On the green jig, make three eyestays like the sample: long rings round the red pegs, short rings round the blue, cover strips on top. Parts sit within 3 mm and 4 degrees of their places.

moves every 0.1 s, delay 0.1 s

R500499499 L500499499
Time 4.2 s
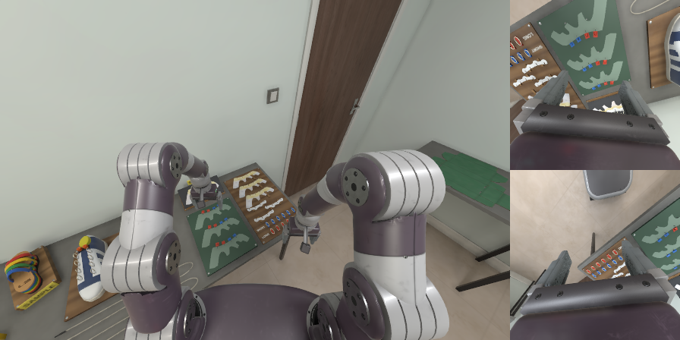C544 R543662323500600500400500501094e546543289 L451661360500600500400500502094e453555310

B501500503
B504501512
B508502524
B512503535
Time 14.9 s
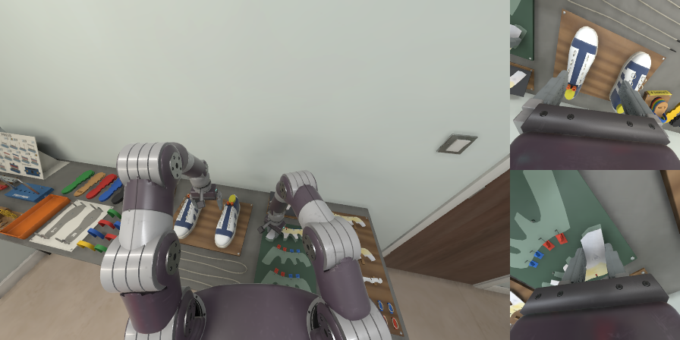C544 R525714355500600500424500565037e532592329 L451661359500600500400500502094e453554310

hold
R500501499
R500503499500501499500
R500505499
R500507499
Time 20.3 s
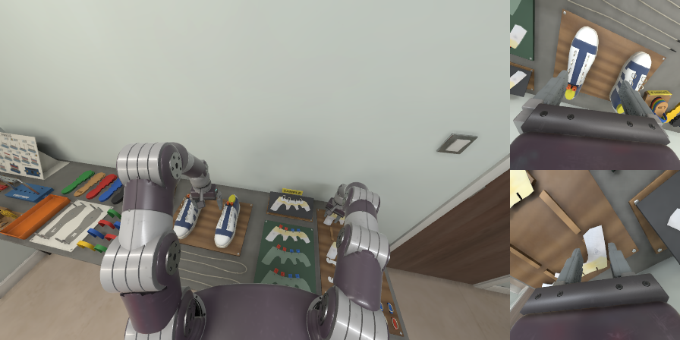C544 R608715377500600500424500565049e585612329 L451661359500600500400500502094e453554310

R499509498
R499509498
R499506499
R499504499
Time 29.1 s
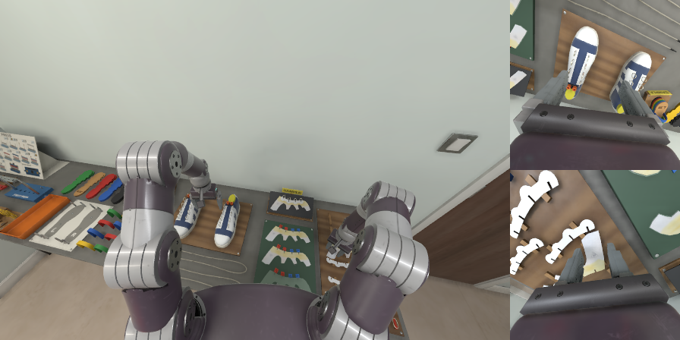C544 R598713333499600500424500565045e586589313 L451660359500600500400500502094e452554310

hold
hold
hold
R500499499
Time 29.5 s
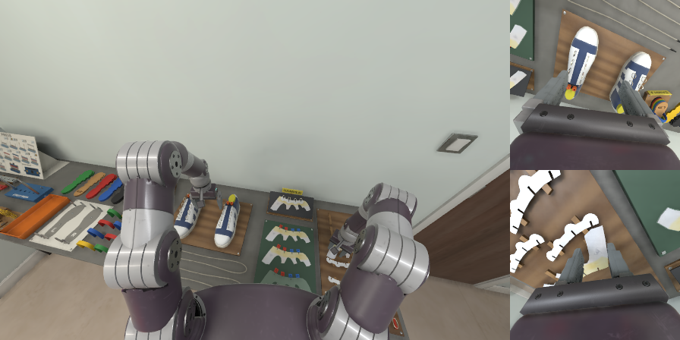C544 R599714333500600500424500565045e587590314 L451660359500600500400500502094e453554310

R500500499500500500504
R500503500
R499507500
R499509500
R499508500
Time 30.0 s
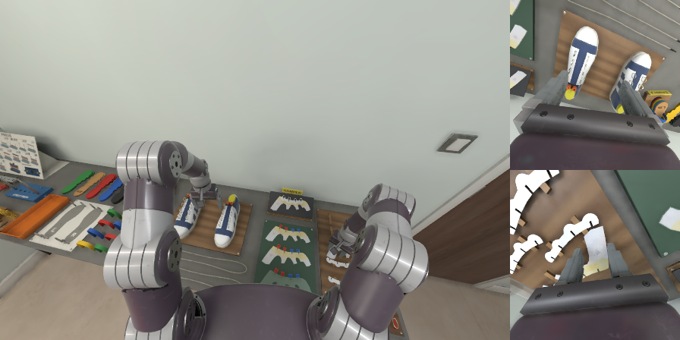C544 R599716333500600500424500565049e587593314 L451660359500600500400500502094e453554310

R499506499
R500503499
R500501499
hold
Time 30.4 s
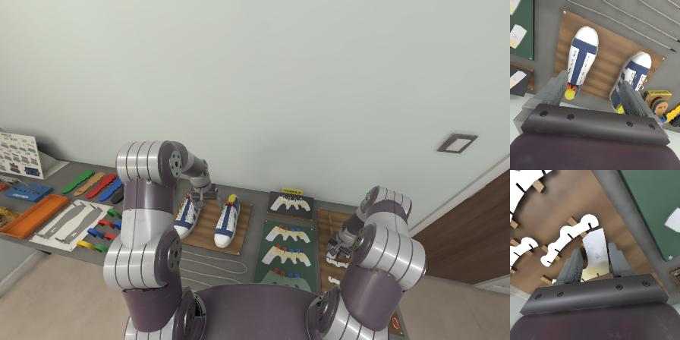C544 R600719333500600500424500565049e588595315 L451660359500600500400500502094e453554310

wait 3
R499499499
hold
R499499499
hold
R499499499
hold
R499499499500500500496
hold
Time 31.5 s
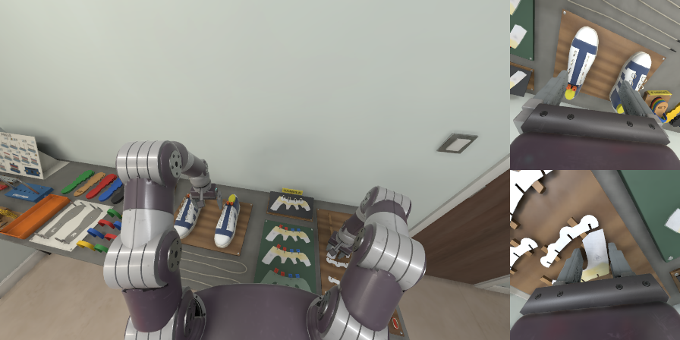C544 R599719333500600500424500565046e587595315 L451660359500600500400500502094e453554310

R500499499500500500496
hold
R499499499501500500496
hold
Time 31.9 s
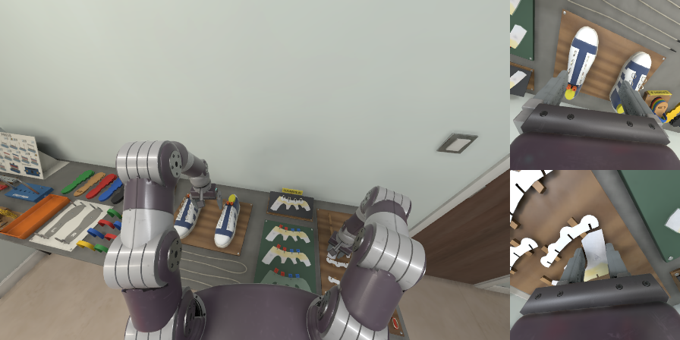C544 R599719333500600500424500565038e587595315 L451660359500600500400500502094e453554310

R500499499500499500496
hold
R499495500500500500496
R499489499
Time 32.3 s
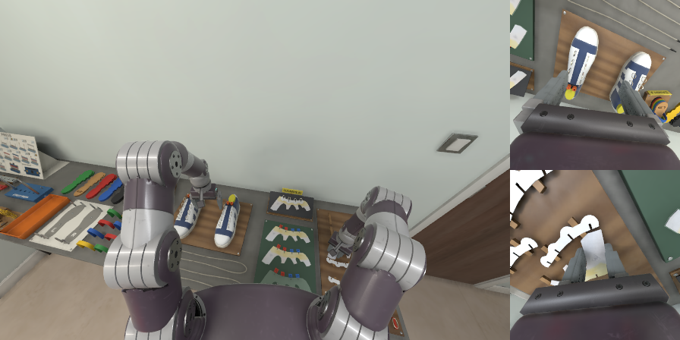C544 R599719333500600500424500565037e587594315 L451660359500600500400500502094e453554310

R496485498
R491483495
R482484492
R471487488
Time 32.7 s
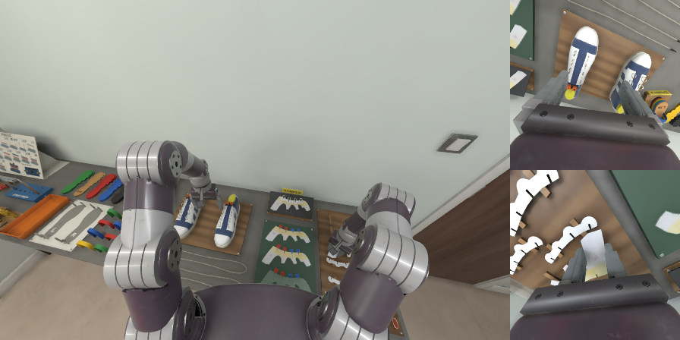C544 R597712332500600500424500565037e584587313 L451660359500600500400500502094e453554310

R461491485
R454495482
R451498480
R450499480
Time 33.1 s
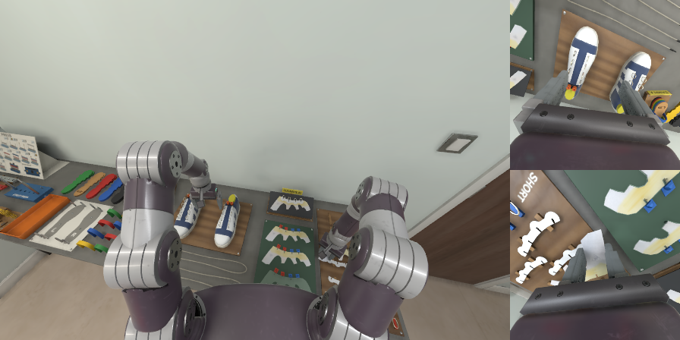C544 R579709325500600500424500565037e573583315 L451660359500600500400500502094e453554310

R451499480e461499500 Le500500502
R451499481e460499502
R451499482e457500505 Le500500500
R452500480
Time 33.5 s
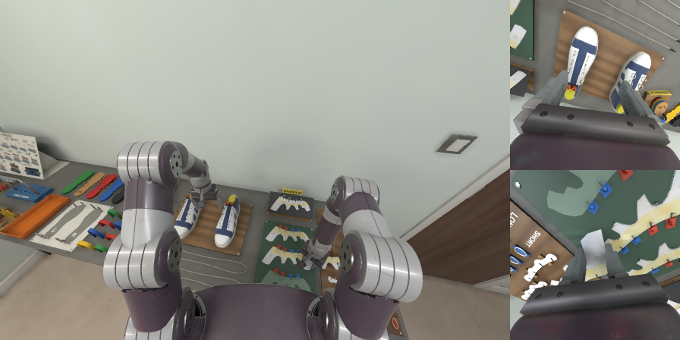C544 R557710317501600500424500565037e554583315 L451661360500600500400500502094e453554311

R451500480
R451500481500500501500
R451503480
R452506481
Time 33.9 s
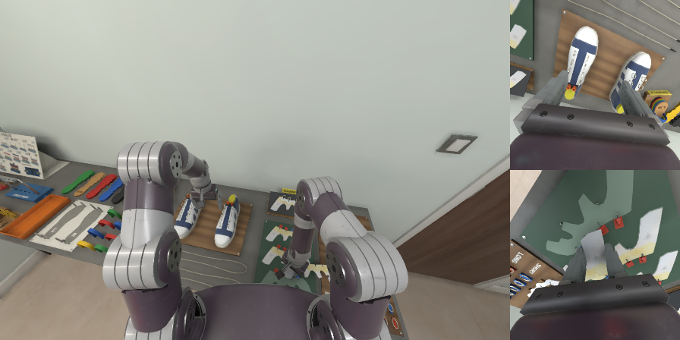C544 R536710309501600500424501565037e531584312 L451661359500600500400500502094e453554310

R455508483
R461510485
R470509488
R481507492
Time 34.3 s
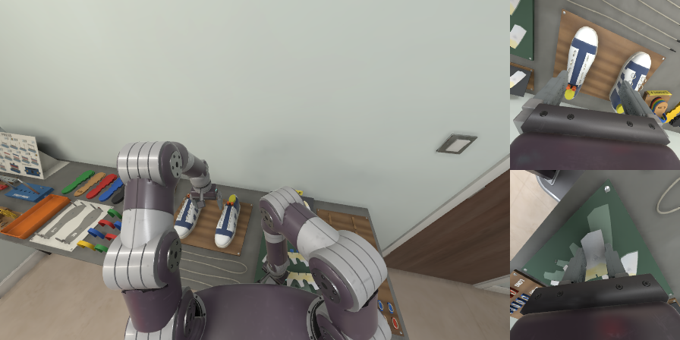C544 R518714302501600500424500565037e513588305 L452661360500600500400500502094e453554311

R490504496
R497502498
hold
hold
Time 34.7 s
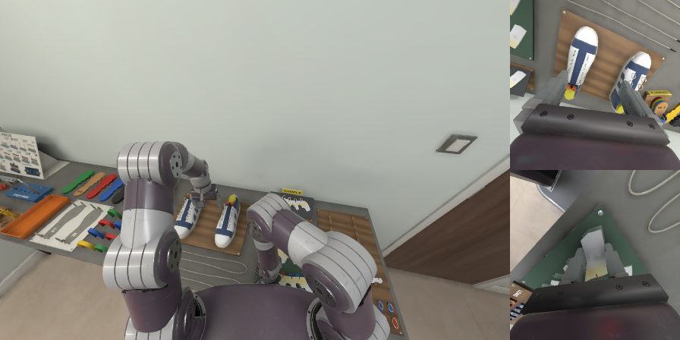C544 R514716300500600500424500565037e511589304 L451661360500600500400500502094e453554311

hold
hold
hold
R501500500
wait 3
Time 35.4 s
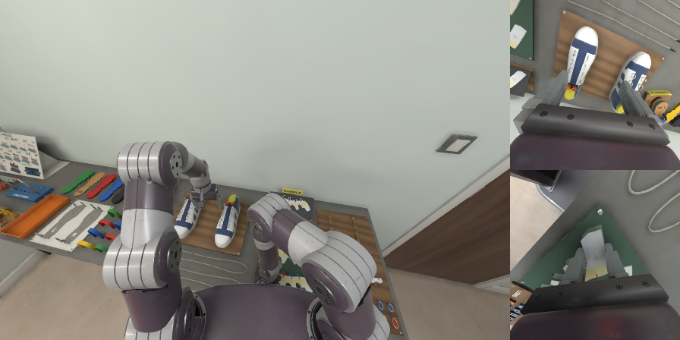C544 R514716300500600500424500565037e511589304 L451661360500600500400500502094e453554311

R500501499500501500500
R499502499
R500504499
R501505499
R501505499
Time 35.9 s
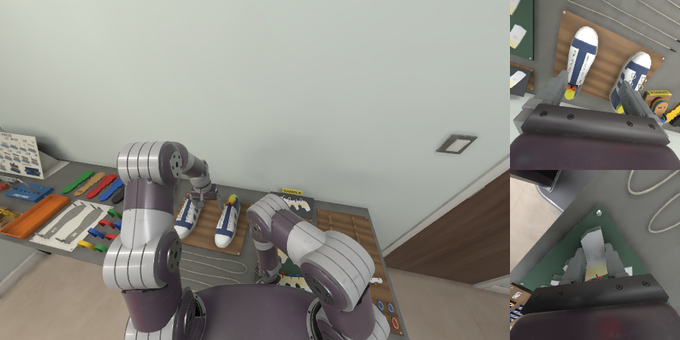C544 R514718300500600500425500566037e510591304 L451661360500600500400500502094e453554311

R500505499
R500504499
R501503499
hold
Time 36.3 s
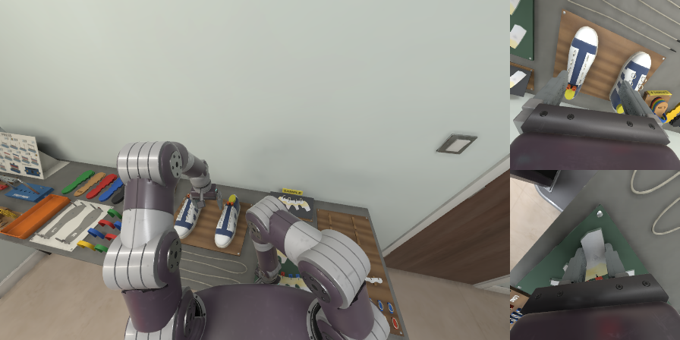C544 R513720300500600500425500566037e510593305 L451661360500600500400500502094e453554311

hold
hold
R500500499500500500510
R500500499500500500508
hold
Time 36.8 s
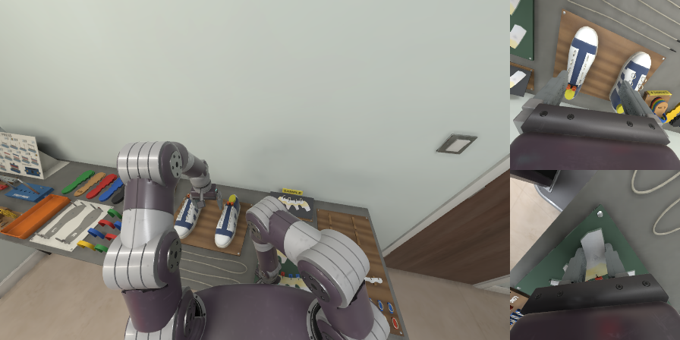C544 R514720300500600500425500566047e510593305 L451661360500600500400500502094e453554311

hold
R500499499
R501493499
R502487499
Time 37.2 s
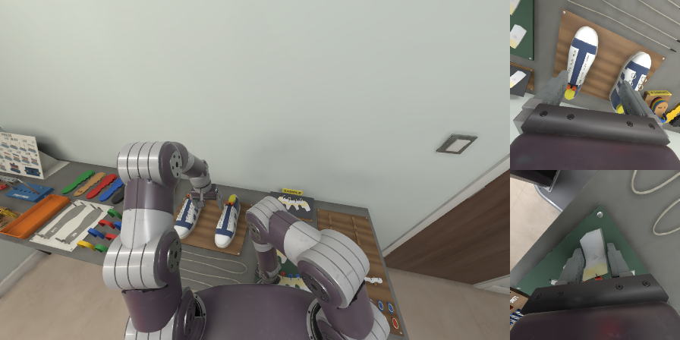C544 R513720300500600500425500566045e510592304 L452661360500600500400500502094e453554311

R506481500500499500500
R512478501500498500500
R522481502500496500500
R532486502500494500500
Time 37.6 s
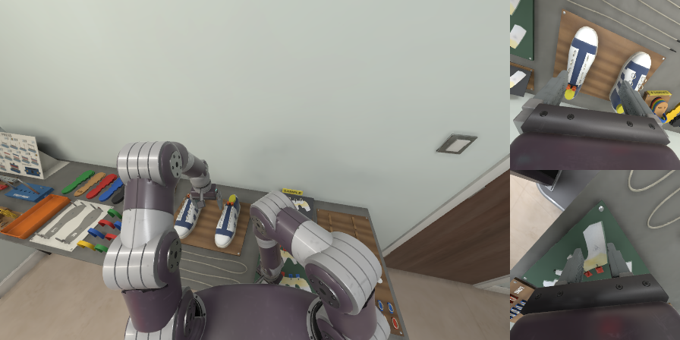C544 R517711301500600500423500564045e516584305 L452661360501600500400501502094e453554311

R540492501500492499500
R544497499500491499500
R545499497500491499500
R546499494500492499500
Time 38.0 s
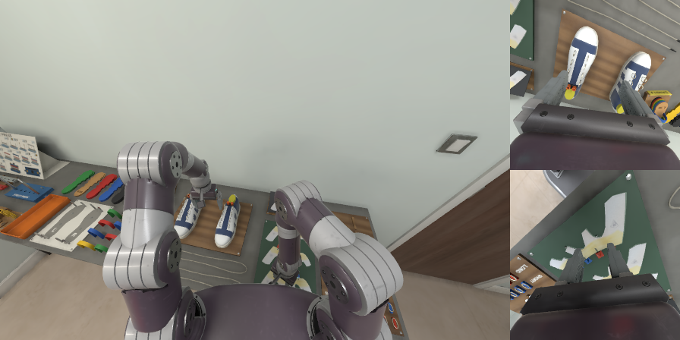C544 R534708302499600500416500554045e534582311 L451661360501600500400501502094e453554311

R546499490501492499500
R545500488501491499500
R545500485500491499500
R545500483500491499500
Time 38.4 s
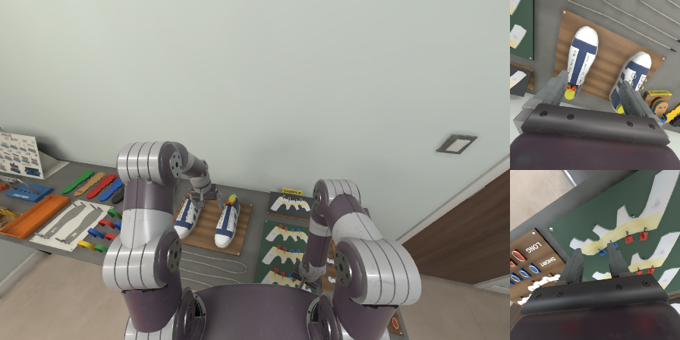C544 R554708298499600500410499543045e561583312 L451661359500600500400500502094e453554311

R544500480500491499500
R544501476500492498500
R544504474500492498500
R543508472500491499500
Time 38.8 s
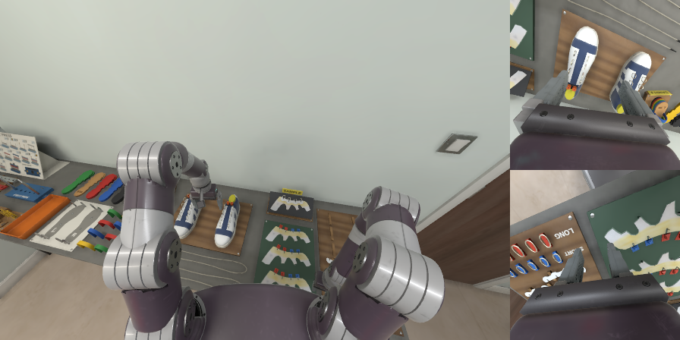C544 R574709289499600501405499531045e587584298 L451661359500600500400500502094e453554311

R539510473499492499500
R532510476499494499500
R521507483499496499500
R513505489499497499500
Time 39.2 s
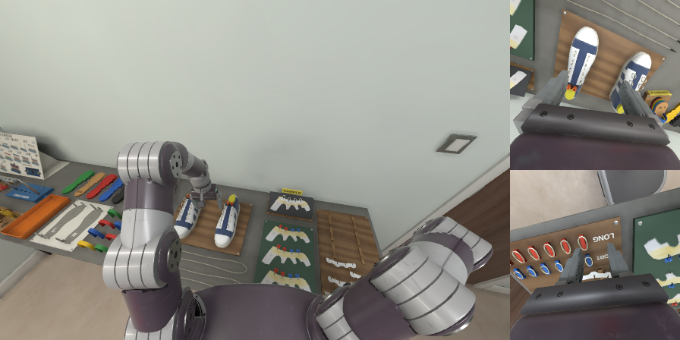C544 R589713279499600501402499521045e601587282 L451661360500600500400500502094e452554311

R506503494
hold
R499499499500500499500
hold
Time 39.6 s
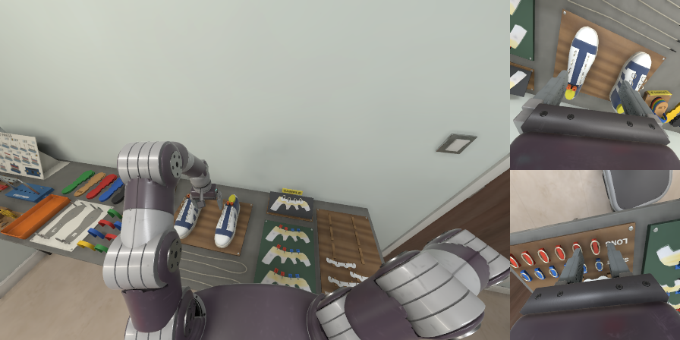C544 R592714277499600500402499519045e603588281 L451661360500600500400500502094e453554311

hold
R500500499500500500478
hold
hold
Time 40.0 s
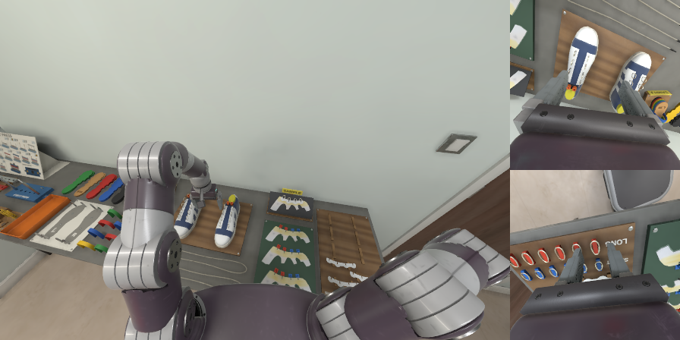C544 R592714277500600500402500519023e603588281 L451661360500600500400500502094e453554311

hold
hold
R499503499
R499508499
R499510499
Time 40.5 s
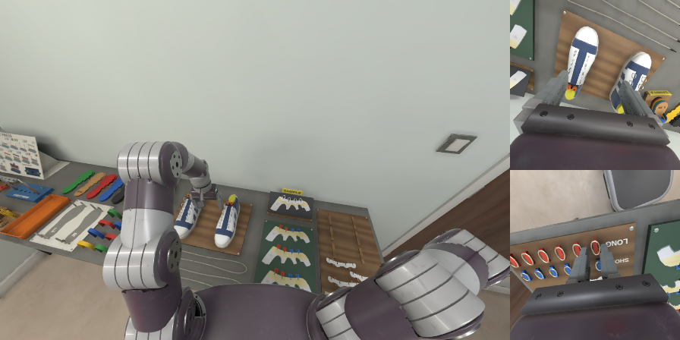C544 R592716277500600500402500519023e603590281 L451661360500600500400500502094e453554311

R500509500
R499506500
R500504499
hold
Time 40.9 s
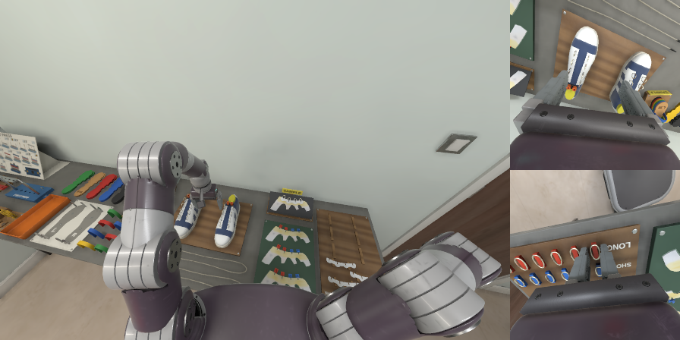C544 R591719277500600500402500519023e604594281 L451661360500600500400500502094e453554311

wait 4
R499499499
hold
hold
R499499499500500500492
hold
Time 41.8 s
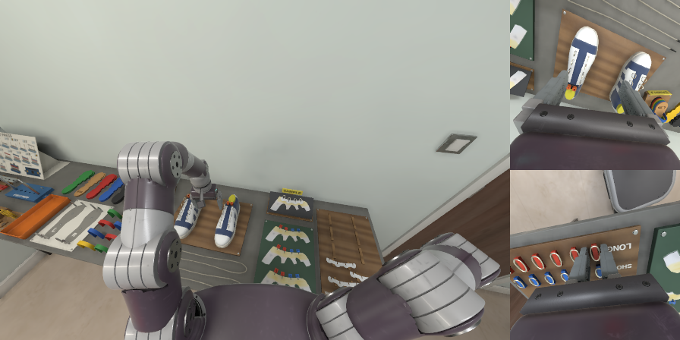C544 R592720277500600500402500519023e604594281 L451661360500600500400500502094e453554311

hold
hold
R499498500
R499493500
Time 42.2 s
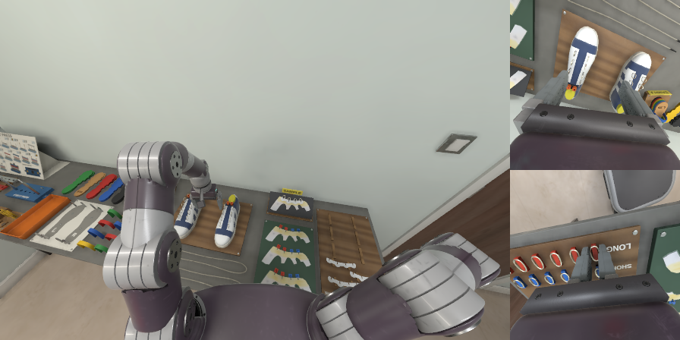C544 R591719277500600500402500519018e604594282 L451661360500600500400500502094e453554311

R499487500
R494484503
R488483508500501500500
R478485516
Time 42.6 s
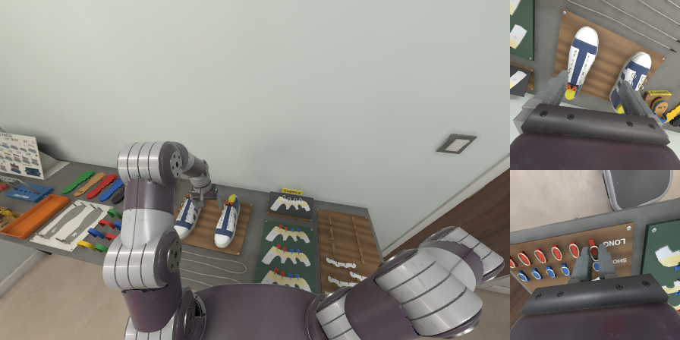C544 R589713279500600500402500520018e600587284 L451661360500600500400500502094e453554311

R468489523
R461493528
R456497529501501500500
R455499527
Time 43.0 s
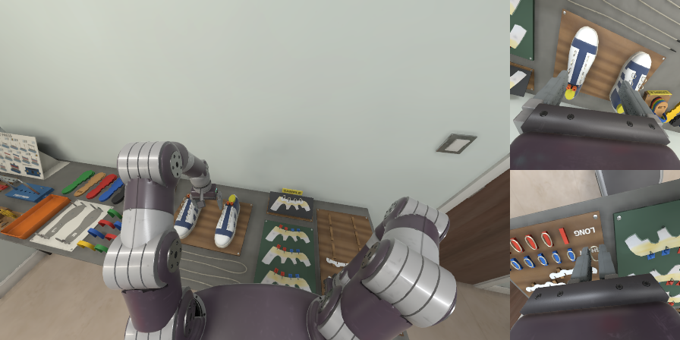C544 R573710291501600499402501521018e582585303 L451661360500600500400500502094e453554311

R454500524501501501500
R454500521
R455501520501501501500
R455503519
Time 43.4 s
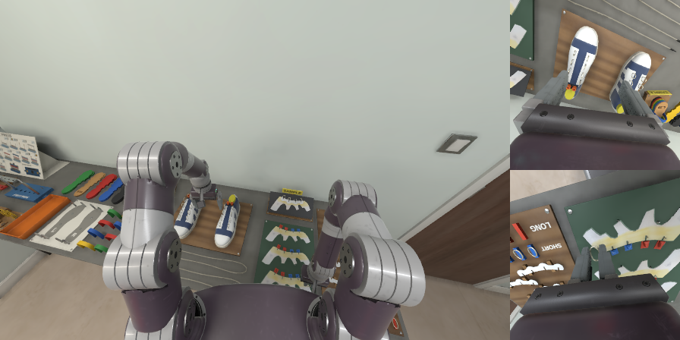C544 R553710301501600500403501522018e553585314 L451661359500600500400500502094e453554311

R455505516500501502500
R460508511500501502500
R468509508
R478509505
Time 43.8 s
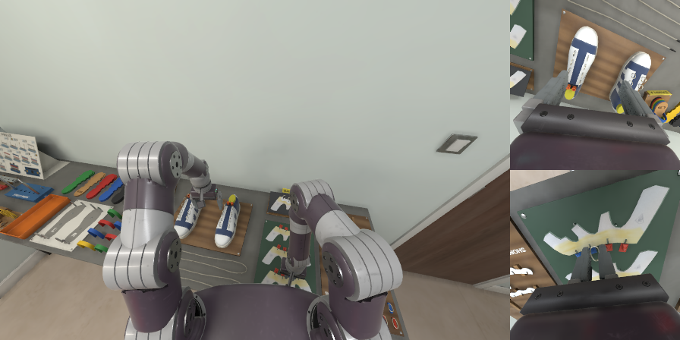C544 R536713306501600500403501524018e533587314 L451661359500600500400500502094e453554310

R487509503
R494508501
R498508500
R500507500
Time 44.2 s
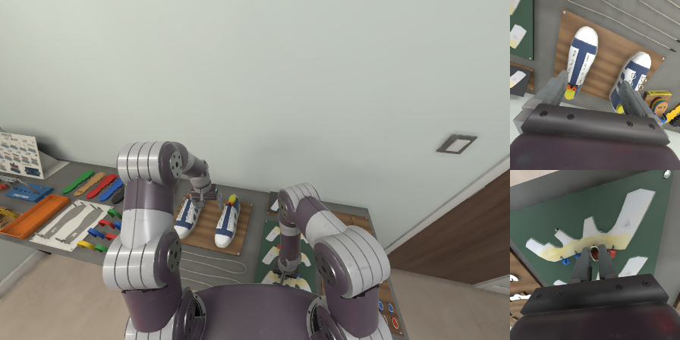C544 R532717307500600500403500524018e529591315 L451661360500600500400500502094e453554311

R501505499
R501504499
R500503499
hold
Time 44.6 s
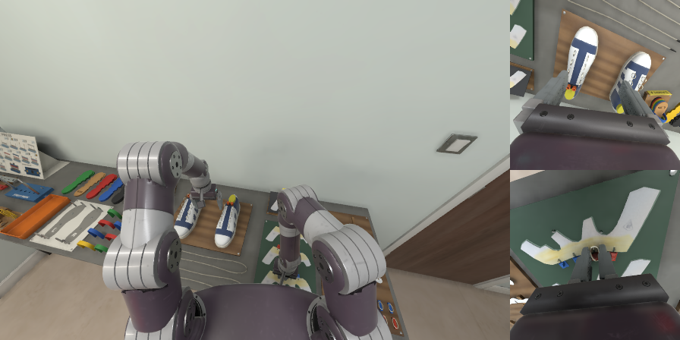C544 R532719307500600500403500524018e529593315 L451661359500600500400500502094e453554311

hold
hold
R500499499500501500505
hold
hold
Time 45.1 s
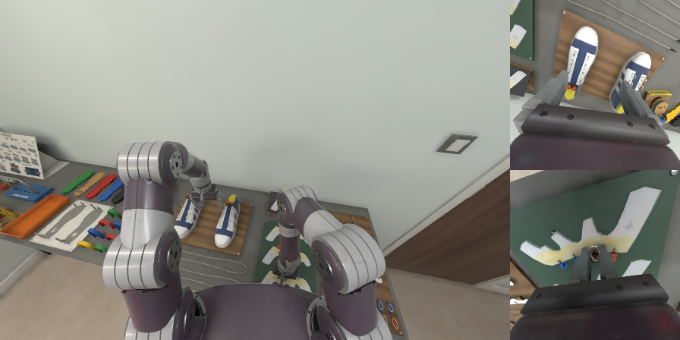C544 R532719307500600500403500524023e529593315 L451661359500600500400500502094e453554311

hold
R500496499
R500491499
R503486499
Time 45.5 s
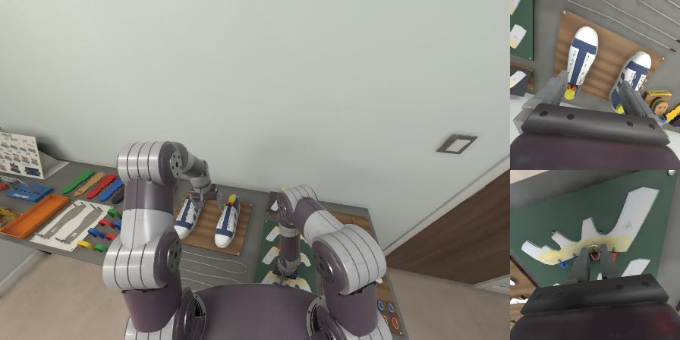C544 R532718307500600500403500524023e529591315 L451661359500600500400500502094e453554310

R508484498
R517485496500499500500
R527488493
R536493489
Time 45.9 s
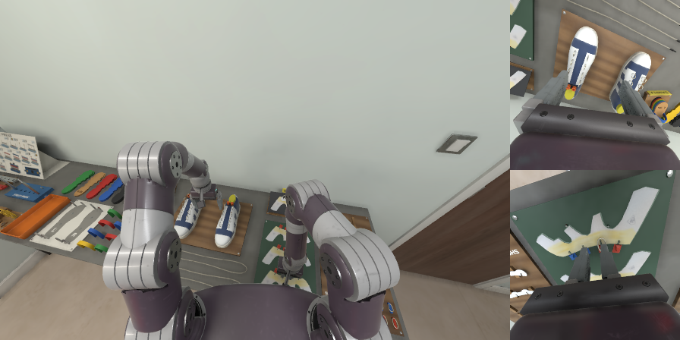C544 R539711306500600500403500524023e538585314 L452661360501600500400501502094e453554311

R541497487
R544499485500499499500
R545499482
R544500480500499499500
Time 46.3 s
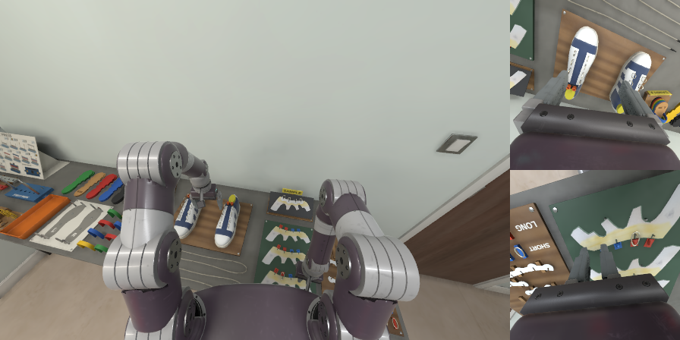C544 R558711300499600500403499523023e562585313 L451661359500600500400500502094e453554310

R544500478e560501475
R544500477500499499500e556500468
R544501476e552500463
R544503474e546501458 Le500500500
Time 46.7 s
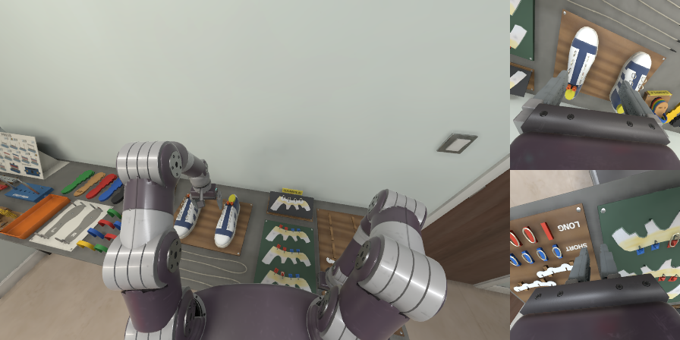C544 R577710290499600501402499521023e587585299 L451660359500600500400500502094e453554310

R544505472
R542506472499499499500
R536508475
R527509481
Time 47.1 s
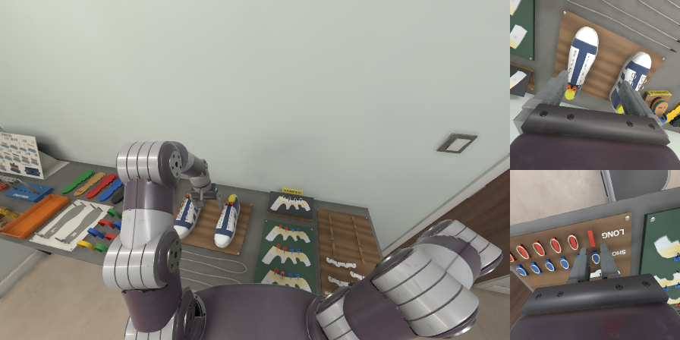C544 R595713279499600500402499520023e602586281 L451660360500600500400500502094e453554311

R518509487
R509509492
R503508497500499499500
R500507499
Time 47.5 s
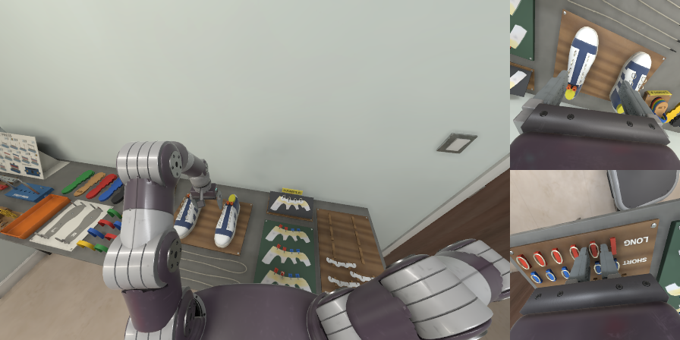C544 R600717275499600500402499520023e606590276 L451660360500600500400500502094e453554311

R499505499
R499503499
hold
hold
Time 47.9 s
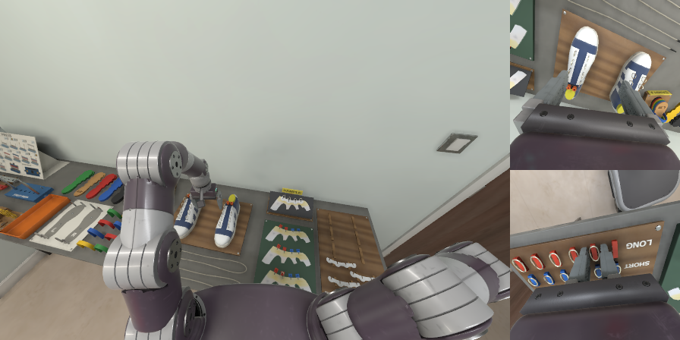C544 R600719275500600500402500519023e607592276 L451660360500600500400500502094e453554311

hold
R500499500500500500493
hold
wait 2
R499496499
